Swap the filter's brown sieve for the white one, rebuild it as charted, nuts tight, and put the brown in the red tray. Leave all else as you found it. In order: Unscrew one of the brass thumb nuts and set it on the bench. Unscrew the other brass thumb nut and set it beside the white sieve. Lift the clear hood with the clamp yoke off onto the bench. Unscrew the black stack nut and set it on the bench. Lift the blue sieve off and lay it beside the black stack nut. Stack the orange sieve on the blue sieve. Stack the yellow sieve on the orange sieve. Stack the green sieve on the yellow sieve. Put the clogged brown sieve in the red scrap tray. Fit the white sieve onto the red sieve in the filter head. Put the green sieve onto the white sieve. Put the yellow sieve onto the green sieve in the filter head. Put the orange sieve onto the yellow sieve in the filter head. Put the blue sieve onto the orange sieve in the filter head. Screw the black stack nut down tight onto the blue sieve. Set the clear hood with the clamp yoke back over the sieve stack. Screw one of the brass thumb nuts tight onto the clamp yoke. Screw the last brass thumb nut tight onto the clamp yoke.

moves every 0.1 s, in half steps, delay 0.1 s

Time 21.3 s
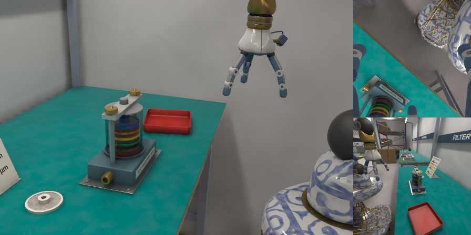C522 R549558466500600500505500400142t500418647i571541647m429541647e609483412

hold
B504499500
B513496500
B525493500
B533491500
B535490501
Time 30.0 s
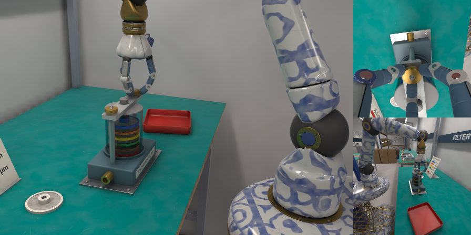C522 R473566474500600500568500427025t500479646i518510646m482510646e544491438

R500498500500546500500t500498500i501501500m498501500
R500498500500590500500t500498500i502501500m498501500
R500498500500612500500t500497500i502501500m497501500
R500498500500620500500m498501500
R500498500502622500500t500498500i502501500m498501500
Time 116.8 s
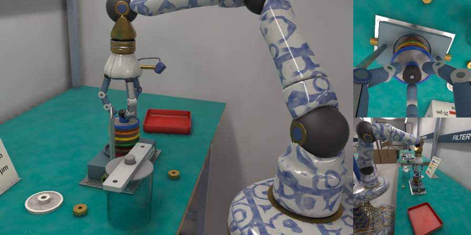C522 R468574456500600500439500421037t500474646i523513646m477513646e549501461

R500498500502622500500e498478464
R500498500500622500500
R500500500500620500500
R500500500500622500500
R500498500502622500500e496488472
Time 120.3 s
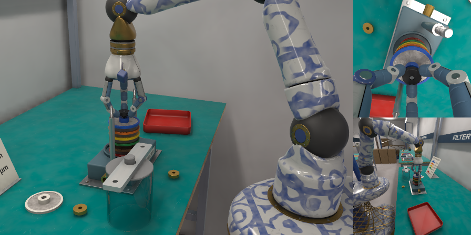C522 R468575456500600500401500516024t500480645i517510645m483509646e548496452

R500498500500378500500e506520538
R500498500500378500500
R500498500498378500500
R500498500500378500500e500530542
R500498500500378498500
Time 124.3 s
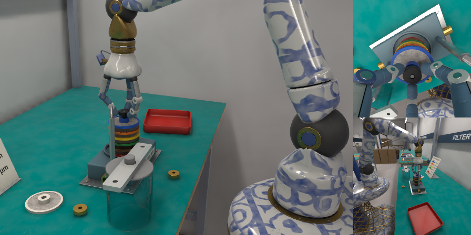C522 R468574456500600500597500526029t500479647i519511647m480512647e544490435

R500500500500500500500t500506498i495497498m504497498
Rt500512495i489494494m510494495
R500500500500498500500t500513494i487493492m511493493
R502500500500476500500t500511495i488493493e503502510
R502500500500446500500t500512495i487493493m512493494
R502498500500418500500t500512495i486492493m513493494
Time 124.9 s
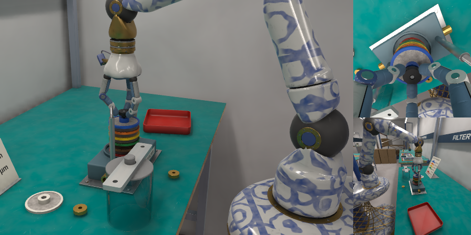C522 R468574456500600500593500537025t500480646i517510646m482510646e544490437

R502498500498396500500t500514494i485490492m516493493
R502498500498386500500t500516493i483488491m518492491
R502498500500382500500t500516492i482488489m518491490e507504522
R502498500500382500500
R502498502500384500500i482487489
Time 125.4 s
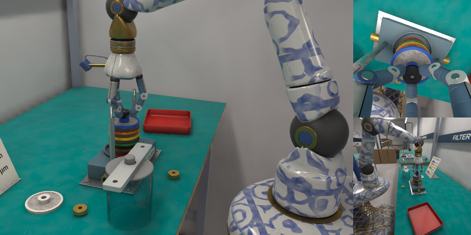C522 R468574456500600500533500594024t500481646i517511646m482510646e545491440

R500498500500384500500
R500498502498384500500e505510526
R500498502498384498500
R500498502500384500500e506510530
R500498500500384500500
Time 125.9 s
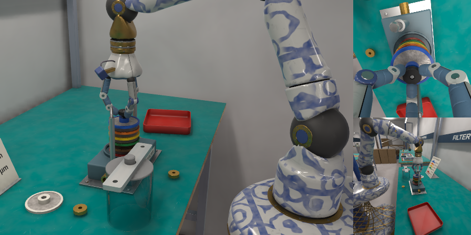C522 R468574456500600500434500575024t500481646i517510646m482510645e547493446

R500498500500386500500
R500498500500384500500e506516532
R500498500498384500500
R500498500498384500500
R500500500500384500500i483487489m519492490e502522538
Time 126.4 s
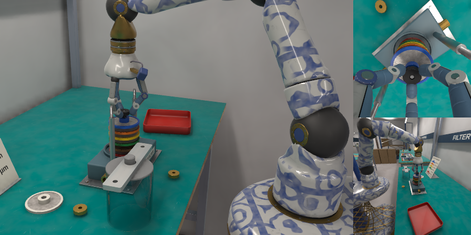C522 R468574456500600500402500478024t500480646i517510646m482510645e548496454

R500500500500384500500
R498498500500384500500
R498498500500386500500e498530538
R500498500500386500500
R500500500498384498500
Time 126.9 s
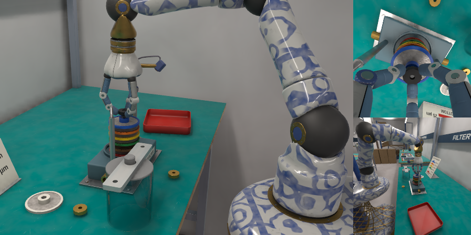C522 R468574456500600500471500404024t500481646i517509646m483511645e549503464

R500500498500384498500
R498502498500384500500e494538536
R500500498500384500500m517490490
R500500500498398500500
R500500498498418500500
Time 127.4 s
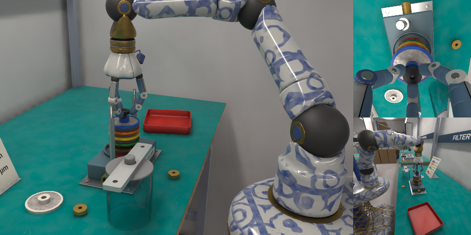C522 R468574456500600500570500429024t500481646i518509646m483511645e548512473

R500496500500450500500
R500492500500480500500
R500486498t500515493i483489490m515491492
R500482500t500511495i488491493m511494495e498500498
R500480500e498500498
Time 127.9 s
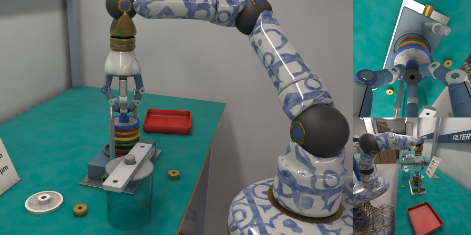C522 R468572456500600500593500462024t500481646i518509646m483510645e547515475

R500480500
R500486500
R500494500
hold
hold
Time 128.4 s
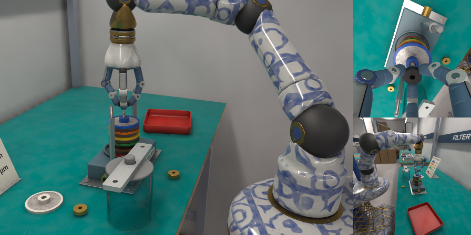C522 R468569456500600500592500462024t500480646i518510646m482511646e547514475

R500492498
R504484500500502500500
R528480509500514500500
R557484521500526500500
R592506533500540500500
R618534540500550500500t500512495i486491493m512492494e624484513
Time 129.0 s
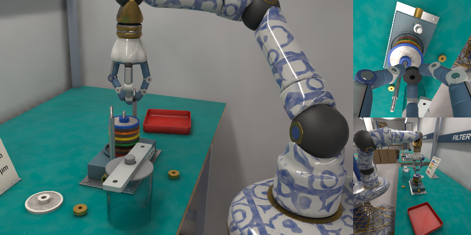C522 R474565458500600500588500453024t500480646i518510646m482511646e554511475

R626566543500554498500t500514494i484490492m514491493e629496513
R620590540500554498500t500516493i483489490m516490491
R589602529498554498500t500516492i482488489m517490490
R555606517498554498500
R526608509500548498500
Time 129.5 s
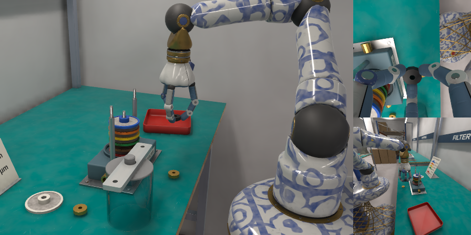C522 R504586469500600500552500415024t500481646i517510646m482510645e584510476

R508604502500538500500
R500592500500524500500e475520519
R500572500e477524521
R500546500
R500522498t500512495i487490493m513492494
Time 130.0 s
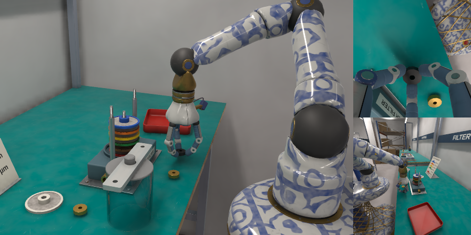C522 R506609470501600499530499405024t500481646i517510646m482510645e580514480

Rt500504498i495497498m505497498
Rt500499500i501500500m499500500
Rt500499500i501501500m499501500
Rt500498500i501501500m499501500
Rt500498500i502501500m499501500
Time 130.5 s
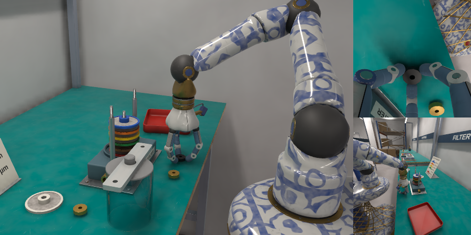C522 R506612469500600500531500405028t500479646i519511646m480511646e579514481

Rt500494500i504502500m496502500
Rt500494500i505502500m495503500
R500492500m497502500
R500482500
R500458500500504500500
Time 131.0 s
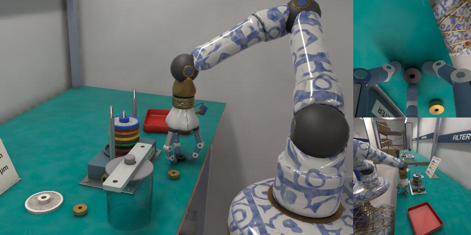C522 R506611469500600500531500405039t500472646i523514646m476514646e579514481

R500432502500506500500
R500410500500520500500e524464467
R500398500500540500500e522456457
R482392495500556500500e501450448
R459390486500564498500e473448444
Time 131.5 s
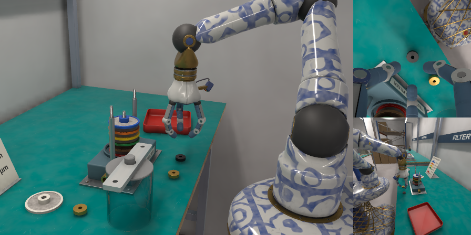C522 R506590469500600500510500401040t500472646i524514646m476514646e584506473

R423394474500566498500e435454448
R392400462500568500500e400464453
R374424457500568500500e382480462
R370452455500568500500e377500473
R394492462500556500500e399514487
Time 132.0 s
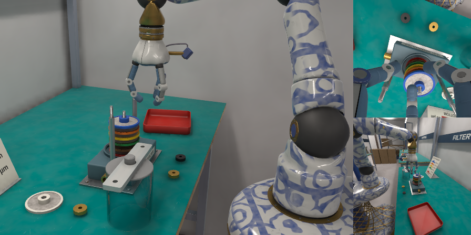C522 R481565461501600500452500413040t500472646i524514646m476514646e565496460

R427528474502540502500e428520496
R461552486502522502500
R484564495t500501500
R496554500500502502500t500506500i495497500m505497500
R500534500t500512500i490494500m509495500
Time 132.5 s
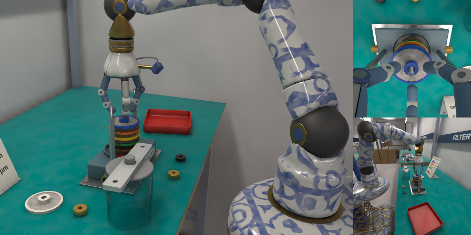C522 R468575456501600500431501427039t500472646i524514646m476514646e548500460

R500514500t500506500i495497500m505497500
R502504500t500503498i495497498m504498498
Rt500505497i494497496m506497497
Rt500507497i492495496m508496496
Rm507496497
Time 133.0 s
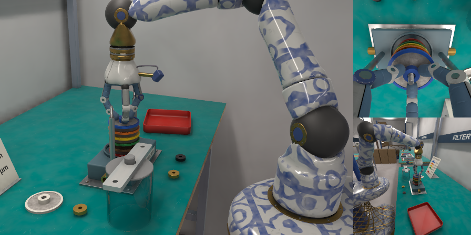C522 R468578456500600500431500428023t500480646i516509645m484509645e548501461

R498486500t500507497m507496497
R498468500
R500448498
R500434498m506496497
R500448500
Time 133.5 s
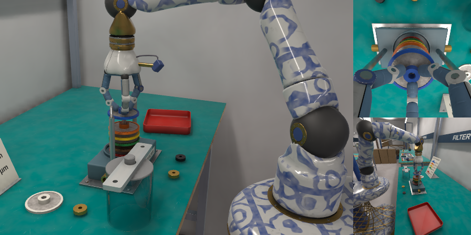C522 R468570456500600500431500428022t500480645i516509645m485509645e549499459

hold
hold
R500500500
hold
R500496500
R500484500
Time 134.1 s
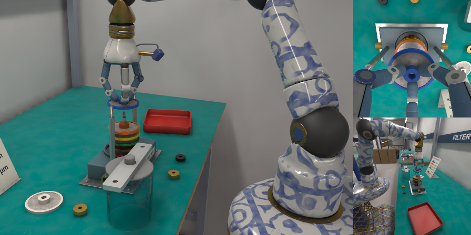C522 R468565456500600500431500428022t500480645i516510645m485509645e549498457

R506470506e506498500
R523456521
R544454540i493494497m506495497
R571468564
R592494585e582484504
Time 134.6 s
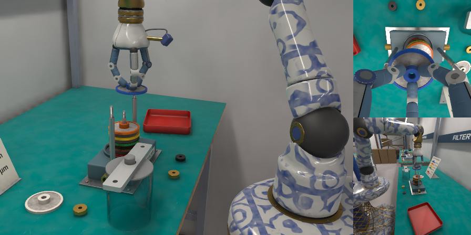C522 R477556464500600500431500428021t500480645i516509645m484509645e558495456

R603534594e585494513
R601568594
R597594589
R584606577
R557612551
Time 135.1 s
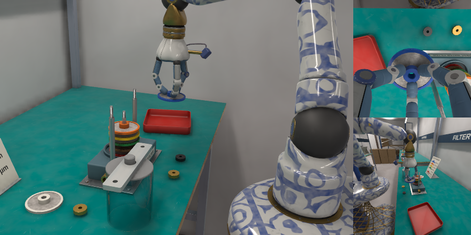C522 R500572486500600500431500428021t500480645i516509646m484509645e575495460

R531612528e512530541
R512610509e496534544
R504608502
R500598498
R498578498
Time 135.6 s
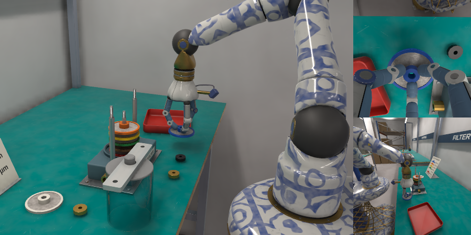C522 R506601492500600500431500428021t500480645i516509646m484509645e578503470

R500550498
R500526500t500504498i496496497m504496498
Rt500501500i499499500m501499500
Rt500499500i501500500m499500500
Rt500498500i501501500m499501500
Rt500498500i502501500m498501500
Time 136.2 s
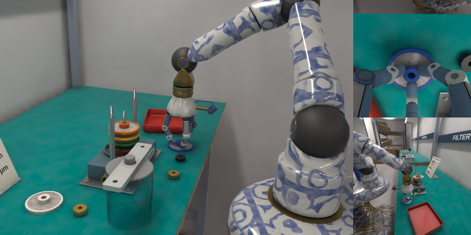C522 R506611492500600500431500428023t500479646i516509646m483509645e574507474

Rt500497500i503502500m498502500
Rt500494501i507504501m495503501
R500498500t500493501i508505501m493504501
R500490500t500492502i508505502m492505502
R500476500t500494501i507504501
R500448500t500500501i502501501m498501501e515484485
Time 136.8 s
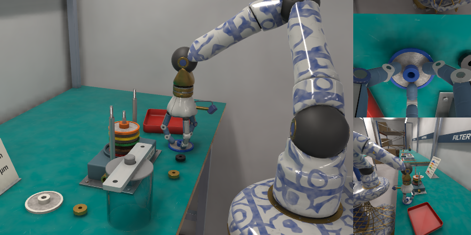C522 R506610492500600500431500428041t500471647i525514646m476514646e575506473

R500420500t500502500i499499500m501500500e521476475
R498400498
R494388496m501499500
R477384481
R454386459
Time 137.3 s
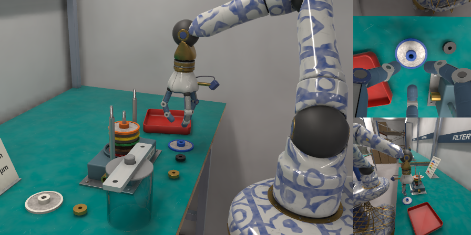C522 R506589491500600501431500428041t500472647i525514647m475514647e579499466

R426388432e456478470
R405392413e435486477
R395416404e421496482
R393446402e413506487
R401488409e414514495
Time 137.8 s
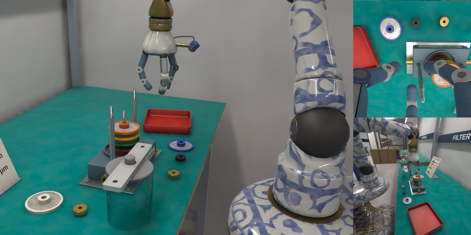C522 R483560471500600501431501428041t500472647i525514647m476514647e561495457

R416524421e422520502
R445554449
R469574472
R491582489
R498582496t500503500i498499500m503499500
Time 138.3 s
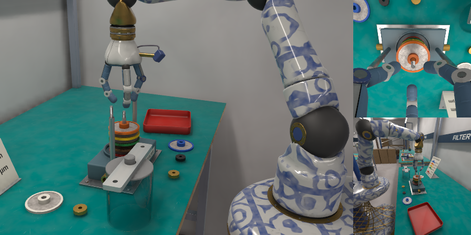C522 R468569456501600500431501428041t500472647i525514647m476514647e549499458

R500560500t500508500i493496500m507496500
R500534500i494497500m505497500
R502512500t500505498i494497498m506497498
Rt500507497i490494496m510494496
R500502500t500509496i489494495m511494495
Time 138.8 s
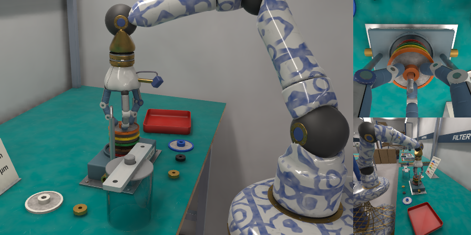C522 R468582456500600500431500428026t500479646i518511646m482510646e547501461

hold
R500498500i493496497
R500478500e504500500
R498452500e508494494
R500428500e509486486
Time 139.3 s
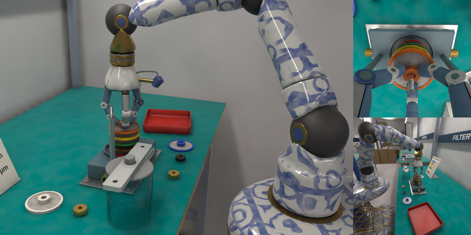C522 R468581456500600500431500428021t500480646i516509645m485509645e547501461

R500416500e509482480
R500438500e505488486
hold
R498498500
hold
